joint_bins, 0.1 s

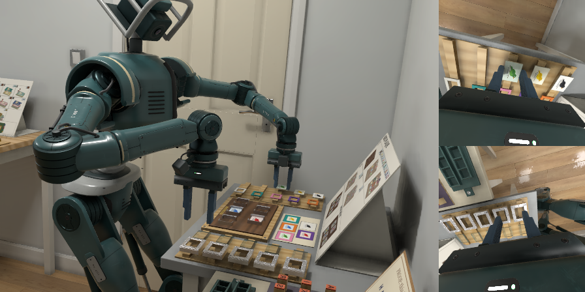R joints 44 68 -45 126 -103 101 -40, 354 -296 910, 0 -1 -100, -100 -1 0, 43. L joints 80 54 -97 99 -99 76 -44, 460 271 835, 0 1 -100, 100 -1 0, 33. Torso joints 381. Base. Camera 648 -1158 1282, -28 93 -22, 95 30 6

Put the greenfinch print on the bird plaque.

128 128 128 128 128 128 128 100 131 125 127 132 129 130 134 63 128 128 128 128
